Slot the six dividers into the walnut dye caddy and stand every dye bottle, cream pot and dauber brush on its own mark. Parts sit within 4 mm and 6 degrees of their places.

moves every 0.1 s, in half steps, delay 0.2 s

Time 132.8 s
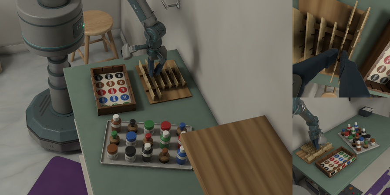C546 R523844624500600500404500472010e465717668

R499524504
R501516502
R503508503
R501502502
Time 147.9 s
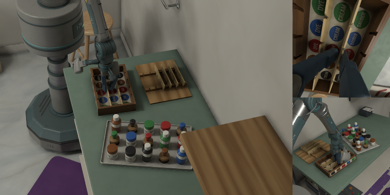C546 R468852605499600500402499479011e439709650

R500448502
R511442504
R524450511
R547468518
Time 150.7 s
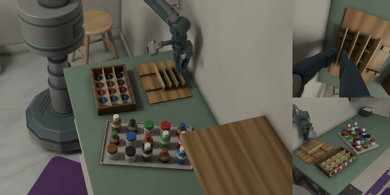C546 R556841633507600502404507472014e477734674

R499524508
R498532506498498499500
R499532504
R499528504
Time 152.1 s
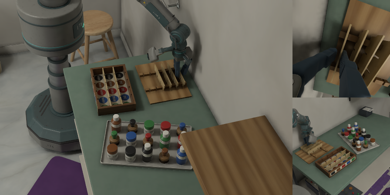C546 R557852634507600501404507471011e479741674

hold
R497496503501500498500
hold
hold
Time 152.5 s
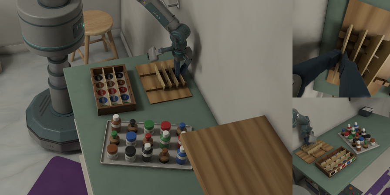C546 R557852634507600501404507472003e479741674

hold
hold
hold
hold
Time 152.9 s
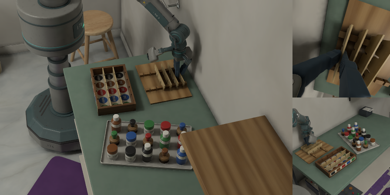C546 R557852634508600502404508472003e479740674

hold
R497478503
R497458503
R496434501
R492428499499504502500
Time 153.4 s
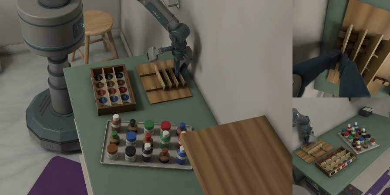C546 R557850634508600502404508472003e479740674

R482438491500510500500
R469458485502518501500
R451478476504526501500
R442488469504534501500
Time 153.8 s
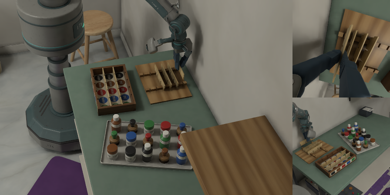C546 R554838633508600501403508476003e476730675

R436494465502538500500
R433496464502540502500
R431496465502538502500
R431498464502538502500
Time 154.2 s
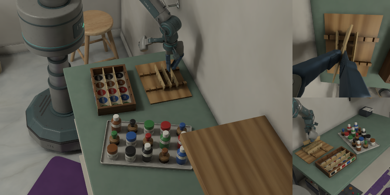C546 R543836626508600502400508499003e471723671

R432496463502540502500
R433496463502540504500
R432496464502540502500
R432498464502538501500
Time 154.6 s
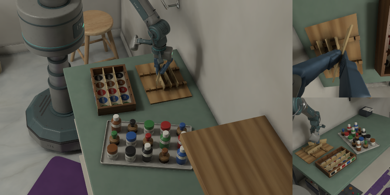C546 R530836618507600501404506527003e465717667

R432496464501540502500
R432496464502540504500
R432498465501540502500
R433496464501538502500
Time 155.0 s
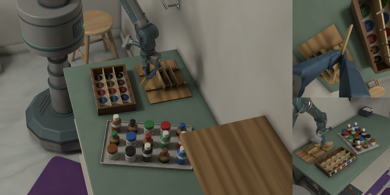C546 R517836610506600501415505552003e458713662

R434494464501538502500
R434496464501538502500
R434498463501540501500
R433498464501540501500
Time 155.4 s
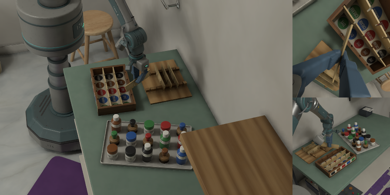C546 R504836603505600501432503573003e452711658

R433496463502540501500
R433496463502538501500
R439496466502536501500
R445498472502532501500
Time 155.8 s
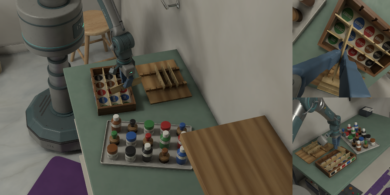C546 R490836595505600501455501589003e445709653

R455506478500526500500
R467514485500520500500
R481512493
hold
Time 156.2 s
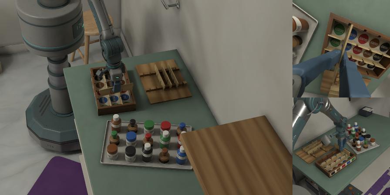C546 R480837589505600501475500597003e439709649

hold
hold
hold
hold
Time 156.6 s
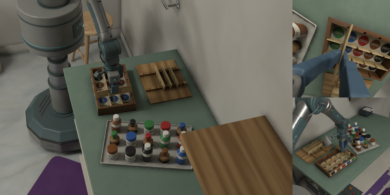C546 R479838588505600501478500597003e438710648

R500498502
hold
hold
R500496502
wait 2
R499504504502502500500
R501512504
R501516504502502500500
R500516502
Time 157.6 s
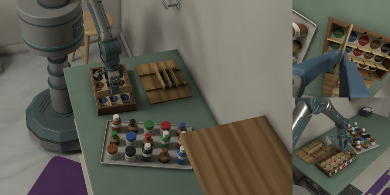C546 R479839588505600502478500598003e438711648

R500516502
R498520502
R500520502
R498516502
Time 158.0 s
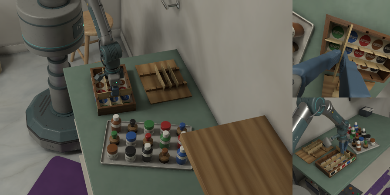C546 R479843588505600503479498598003e439714647

R496510501
R491508502
R493508503499500504500
R498510502499500506500
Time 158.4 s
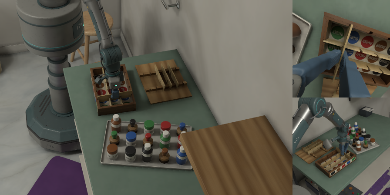C546 R479847588505600503479499598003e440716645

R500514502498500508500
R502514502497500505500
R501512504
R499512504
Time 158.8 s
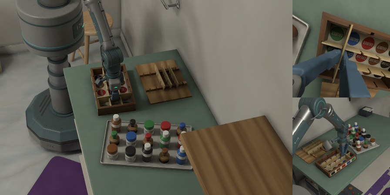C546 R479849588501600502479498598003e441719645

R500506502500500500500
hold
hold
hold
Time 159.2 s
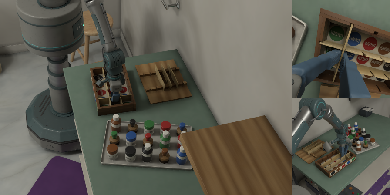C546 R479852588500600501479499598003e442720645

R500498502500500500510
R499498504500500500505
hold
hold
R498494502
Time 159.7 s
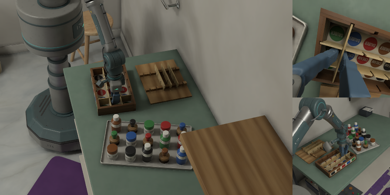C546 R479852588500600502479498598011e442721645

hold
R498496502
hold
hold
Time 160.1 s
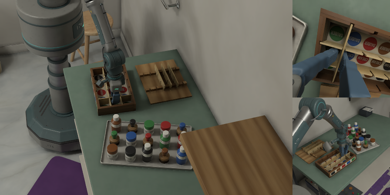C546 R479852588500600501479499598011e442720645

R499492504
R499484506
R499464506
R499448504
R505442505500496500500
R510450510500492500500
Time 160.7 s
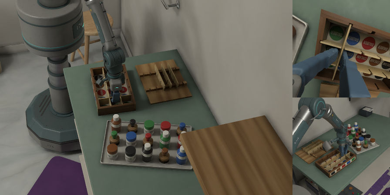C546 R479849589500600501479499598011e442718646

R523468517500484500500
R533484524500476500500
R546494531500468500500
R550496535500464500500
